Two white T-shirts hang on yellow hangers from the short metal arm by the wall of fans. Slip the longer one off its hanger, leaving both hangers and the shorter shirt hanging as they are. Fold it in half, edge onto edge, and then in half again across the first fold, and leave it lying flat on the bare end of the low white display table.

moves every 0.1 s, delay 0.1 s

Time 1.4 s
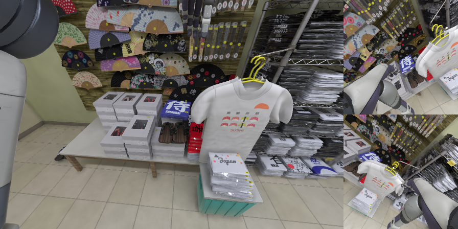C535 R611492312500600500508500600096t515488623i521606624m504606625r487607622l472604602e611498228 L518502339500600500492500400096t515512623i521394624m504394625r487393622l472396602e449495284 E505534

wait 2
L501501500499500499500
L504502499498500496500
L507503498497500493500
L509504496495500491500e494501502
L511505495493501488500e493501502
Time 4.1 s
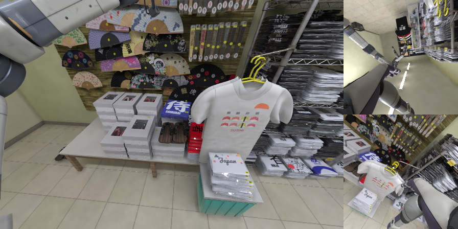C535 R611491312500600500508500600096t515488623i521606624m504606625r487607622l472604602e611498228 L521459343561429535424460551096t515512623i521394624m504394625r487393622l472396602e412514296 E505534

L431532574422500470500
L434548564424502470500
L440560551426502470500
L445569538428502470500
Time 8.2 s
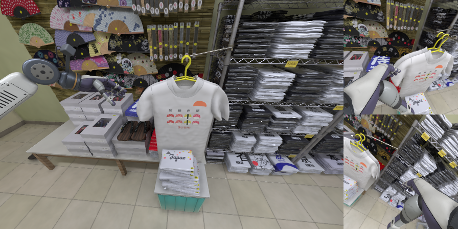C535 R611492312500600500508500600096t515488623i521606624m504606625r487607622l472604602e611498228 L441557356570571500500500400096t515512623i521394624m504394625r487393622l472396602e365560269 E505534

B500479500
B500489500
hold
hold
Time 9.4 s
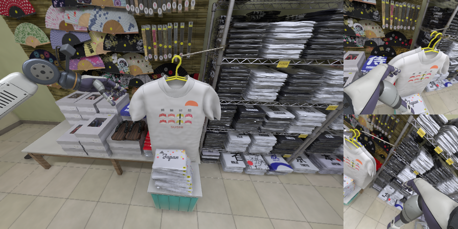C535 R611492312500600500508500600096t515488623i521606624m504606625r487607622l472604602e611498228 L441557356571571500500500400096t515512623i521394624m504394625r487393622l472396602e366560269 E505534

R506498494501502502500
R510498489502504503500
R514497484503505504500
R518496479505507506500
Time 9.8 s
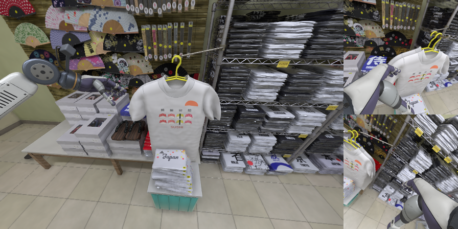C535 R613491310498600502510499599096t515488623i521606624m504606625r487607622l472604602e613499226 L441557356571571500500500400096t515512623i521394624m504394625r487393622l472396602e366560269 E505534

R521497476506508508500
R524498472507509509500
R526500471507509510500
R528507475508507511500e517525476
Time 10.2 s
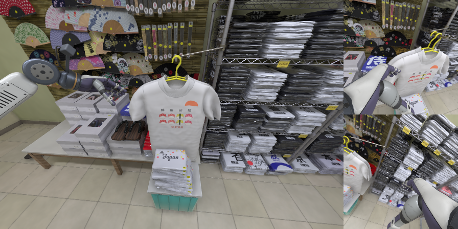C535 R621490301488599510521492597096t515488623i521606624m504606625r487607622l472604602e618505218 L441557356571571500500500400096t515512623i521394624m504394625r487393622l472396602e366560269 E505534

R530517482509504512500e520531477
R529525489510501512500e522537480
R526529496510499512500e523543486
R520532502511498512500e522545490
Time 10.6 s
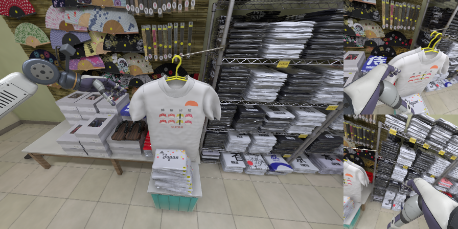C535 R633496294471592525530484594096t515488623i521606624m504606625r487607622l472604602e628521207 L441557356571571500500500400096t515512623i521394624m504394625r487393622l472396602e366560269 E505534

R513533508511496513500e521548496
R503532515511493513500e519549503
R493529522511491513500e517549512
R483526528512489513500e515548519
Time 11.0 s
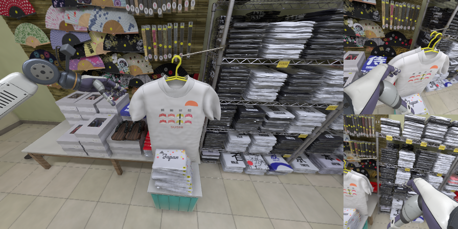C535 R637508297456582535528476593096t515488623i521606624m504606625r487607622l472604602e635536207 L441557356571571500500500400096t515512623i521394624m504394625r487393622l472396602e366560269 E505534

R471520532512488512500e512545524
R462517537510487511500e509539532
R459524542504489509500e505531535
R461535546497492508500
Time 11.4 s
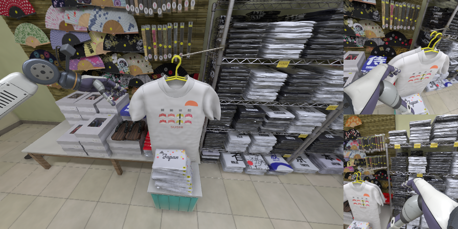C535 R625516310437567538518465592096t515488623i521606624m504606625r487607622l472604602e639554216 L441557356571571500500500400096t515512623i521394624m504394625r487393622l472396602e366560269 E505534

R463541546492495507500
R462540543490496506500
R458538540489496504500e498505527
R456534535489496502500e499490517
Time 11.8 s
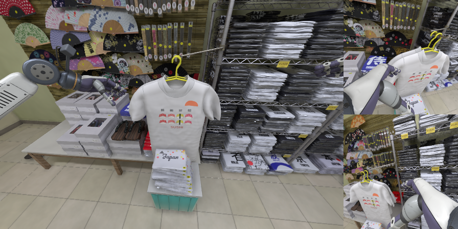C535 R607533329426563525512476596096t515488623i521606624m504606625r487607622l472604602e639567236 L441557356571571500500500400096t515512623i521394624m504394625r487393622l472396602e366560269 E505534

R455531529490497500500e498489518
R455529526491497499500e496496523
R457526522493497499500e495499524
R459523518494496498500e494498524
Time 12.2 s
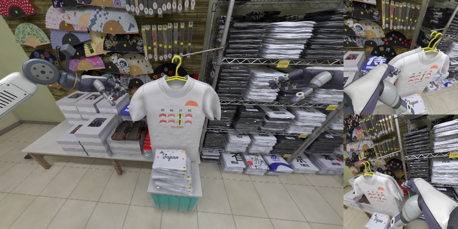C535 R591544339425565513507488599096t515488623i521606624m504606625r487607622l472604602e638564243 L441557356571571500500500400096t515512623i521394624m504394625r487393622l472396602e366560269 E505534

R462520514494497497500e494497522
R467517510495497497500e495494518
R472515508496498498500e496494514
R477512506497498498500e496496512
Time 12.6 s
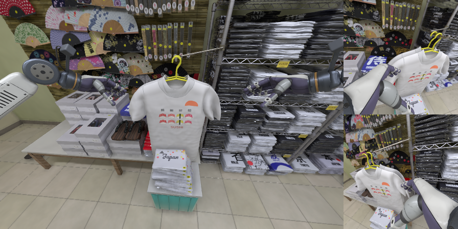C535 R575552345427568504502496600096t515488623i521606624m504606625r487607622l472604602e635563252 L441557356571571500500500400096t515512623i521394624m504394625r487393622l472396602e366560269 E505534

R482509505498499498500e497498510
R487507503499499498500e497498508
R492504501e499499505
Re499499502
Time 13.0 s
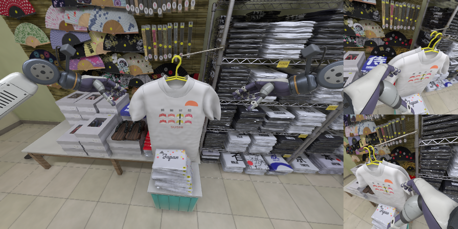C535 R567557347429571500500500600096t515488623i521606624m504606625r487607622l472604602e634562256 L441557356571571500500500400096t515512623i521394624m504394625r487393622l472396602e366560269 E505534

hold
hold
hold
Re501500500 Le502509504
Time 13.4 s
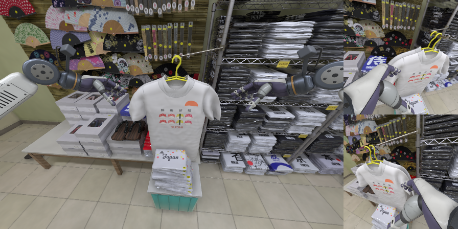C535 R566557347429571500500500600096t515488623i521606624m504606625r487607622l472604602e634561256 L441557356571571500500500400096t515512623i521394624m504394625r487393622l472396602e366560269 E505534

Re501500500 Le504515507
Le505519508
Le506519509
R500500500 Le507519510
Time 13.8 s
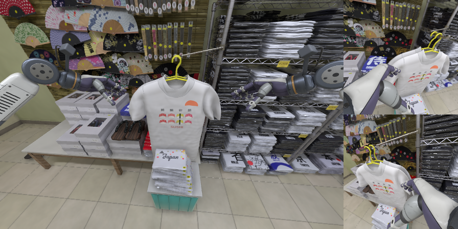C535 R566557347429571500500500600096t515488623i521606624m504606625r487607622l472604602e634561256 L441557356571571500500500400096t515512623i521394624m504394625r487393622l472396602e367565271 E505534

Le509520512
Le510521512
Le511522512
Le514523514
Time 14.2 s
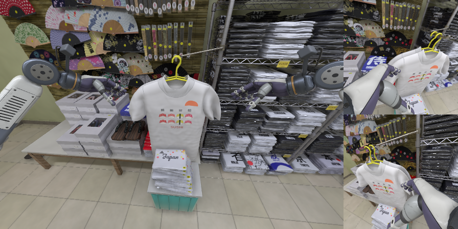C535 R566557347429571500500500600096t515488623i521606624m504606625r487607622l472604602e634561256 L441557356571571500500500400096t515512623i521394624m504394625r487393622l472396602e370573275 E505534

Le517525516
Le514519513
hold
hold
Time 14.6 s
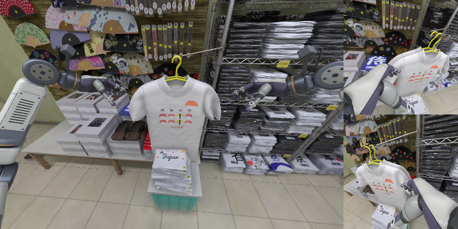C535 R566557347429571500500500600096t515488623i521606624m504606625r487607622l472604602e634561256 L441557356571571500500500400096t515512623i521394624m504394625r487393622l472396602e376582281 E505534

hold
hold
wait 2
Re498508505 Le500499500
Re496516508
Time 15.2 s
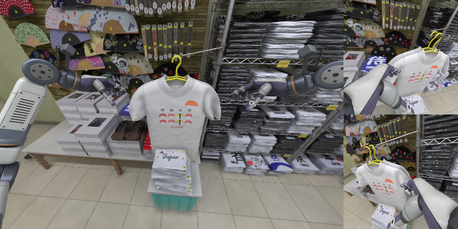C535 R566557347429571500500500600096t515488623i521606624m504606625r487607622l472604602e634561256 L441557356571571500500500400096t515512623i521394624m504394625r487393622l472396602e376582281 E505534

Re494522511
Re493521512
Re492521513
Re491522513
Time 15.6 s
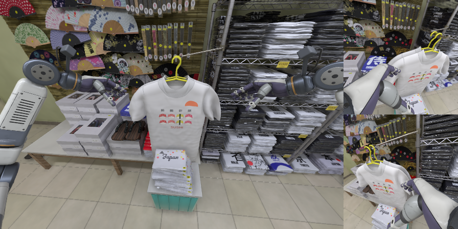C535 R566557347429571500500500600096t515488623i521606624m504606625r487607622l472604602e631571261 L441557356571571500500500400096t515512623i521394624m504394625r487393622l472396602e376583281 E505534

Re488523516
Re486523517
Re484524518
Re481525519
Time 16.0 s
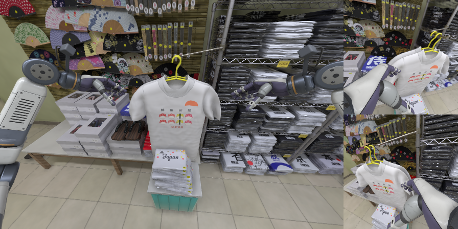C535 R566557347429571500500500600096t515488623i521606624m504606625r487607622l472604602e627578265 L441557356571571500500500400096t515512623i521394624m504394625r487393622l472396602e376582281 E505534

Re485517515
hold
hold
hold
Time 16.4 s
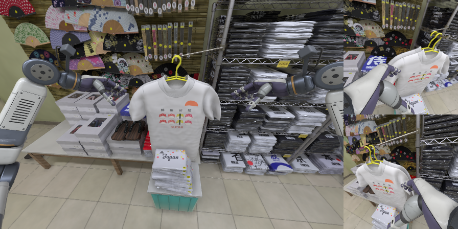C535 R566557347429571500500500600096t515488623i521606624m504606625r487607622l472604602e622585270 L441557356571571500500500400096t515512623i521394624m504394625r487393622l472396602e376582281 E505534

R500500508t500509501i500491501m500491500r500491500l500493504 L500500506t500491501i500509501m500509500r500510500l500507504
R499500517t500512501i500488501m500488500r500488500l500491505 L500501514500500499500t500489501i500512501m500512500r500512500l500509505
R498500529t500513501i500487500m500488500r500488500l501491504 L500502523500500498500t500486501i500513500m500512500r500512500l501509504
R498499538t500511500i500489500m500488500r500488500l501490504 L500503530500500497500t500488500i500511500m500512500r500511500l501510504
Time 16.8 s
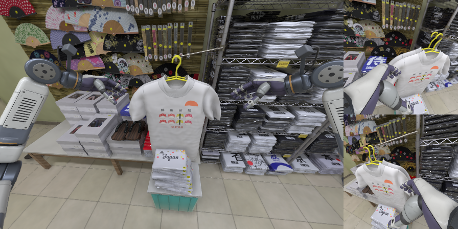C535 R566557350429571500500500600087t515496624i521597626m504599625r488599622l472599605e621584273 L441557358571571500500500400087t515504624i521403626m504402625r488402622l472401605e377582283 E505534

R498500543t500507501i500497501m500498500r500493500l500495502 L499503533t500488501i500505501m500504500r500507500l500505502
R498500544500500500500t501522499i500489500m500494499r500495500l500496501 L499504534500499498500t500496500i500504500m500504500l500504502
R498499545t500507500i500497500m500498500 L499503535500499497500t500489500i500506500m500503500r500502500
R498499544t501521497i500488499m500492499l500499500 L500503535500499497500t501474496i500515499m500508499
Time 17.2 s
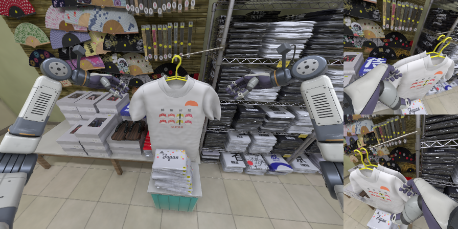C535 R565557366429571499499500600063t515510625i521587626m504590625r488588622l472590609e613580283 L441558371573568500500500400065t515491625i521413626m504411625r488412622l472410609e383582289 E505534

R498499544t499490500i500504500m500499501 L500502535500499497500t500495500i500503500m500503500
R498500542 L501504533501499498500t500511500i500494500m500499500l499498499
R496502535 L504506527501499498500i500491500
R494505525500500499500t500495500 L507507519l500499499
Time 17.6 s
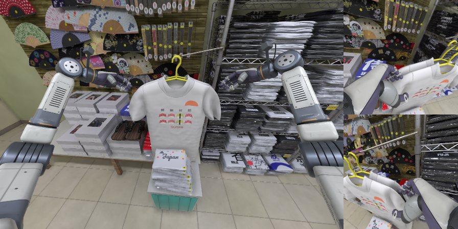C535 R564556384429570499499500600057t515513625i521584626m504586626r488587622l472589609e602572293 L441559385576565500500500400050t515482624i521419626m504415625r488413622l473413610e391580297 E505534

R492507515 L510509512
R491509508 L513511507500500500500
R490510504 L515514503t500501500l499497499
R491510502 L517515502l499497499
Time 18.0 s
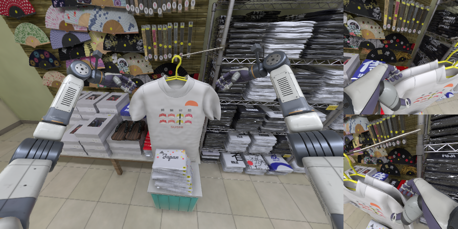C535 R561559391430571499499500600063t515508625i521586626m504586626r488587622l472589609e596569298 L445563391577564500501500400063t515492624i521414625m504414625r488413622l474415610e395581300 E505534

R491509501 L517516501
R492508500 L517515500l500497499
R491509500 L518516500
R491509500 L519516500
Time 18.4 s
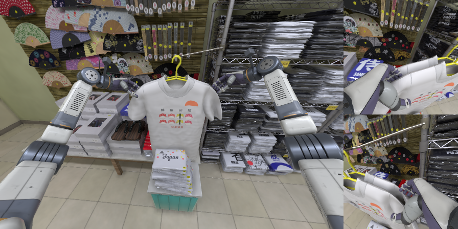C535 R557563392430571499499500600063t515508625i521586626m504586626r488587622l472589609e596573298 L452570391577564500501500400064t515493624i521414625m504414625r488413622l474416610e398586300 E505534

R492508500 L518515500l499497499
R493507500t500504500i500496500m500495500r500495500l500494500 L516514500t500495500i500505500m500505500r500505500l499499499
R494506501 L512511500l499498499
R496504501i500496500m500495500r500495500l500495500 L508508501t500495500i500505500m500505500r500505500
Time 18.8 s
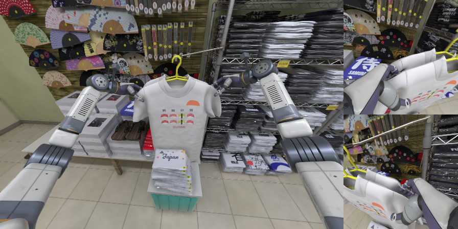C535 R554566392430571499499500600062t515508625i521586626m504585626r488586622l472587609e595575297 L459575391577564501501500400062t515492624i521415625m504415625r488414622l474416611e399589300 E505534

R498502501t500504500i500496500m500494500r500495500l500495500 L504503502t500496500i500505500m500505500r500505500l499497498
R499501501i500496500m500494500r500495500l500494500 Lt500496500i500505500m500505500r500505500l499497498
R500500502t500504500i500495500m500494500r500495500l500495500 L500499501t500496500i500505500m500505500r500505500l499497498
Rt500504500i500495500m500494500r500495500l500495500 L500500501t500496500i500505500m500505500r500505500l499492498
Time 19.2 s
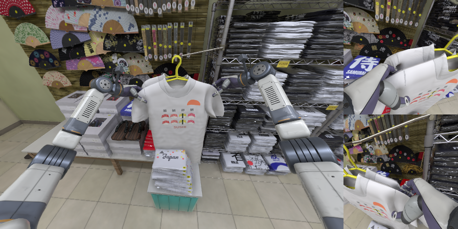C535 R553567392430571499499500600049t515514625i521579626m504577626r488578622l472578609e594576298 L461577392577564500501500400048t515485624i521423625m504422625r488422622l474418611e400590300 E505534

Rt500504500i500494500m500494500r500495500l500495500 L500500502t500496500i500505500m500505500r500505500
R500500501t500504500i500494500m500494500r500495500l500495500 Lt500496500i500505500m500505500r500505500
R500500502t500505500i500494500m500494500r500495500l500495500 Lt500496500i500505500m500505500r500505500
R500500502t500505500i500494500m500494500r500495500l500495500 L500500501t499496500i500505500m500505500r500505500
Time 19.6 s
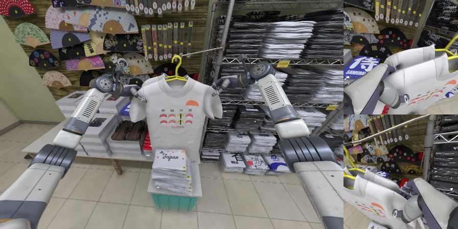C535 R553567393430571499499500600039t515518625i521573626m504570626r488573622l472573609e594575298 L461577392577564500501500400038t516481624i521428625m504428625r488427622l473410609e401590300 E505534

R500500502t500506500i500494500m500494500r500495500l500495500 L500500502t499496500i500505500m500505500r500505500
Rt500506500i500494500m500494500r500495500l500495500 L500500502t500496500i500505500m500505500r500505500
R500500501t500506500i500493500m500494500r500495500l500495500 L500500502t500496500i500505500m500505500r500505500
R500500501t500506500i500493500m500494500r500495500l500495500 Lt500496500i500505500m500505500r500505500
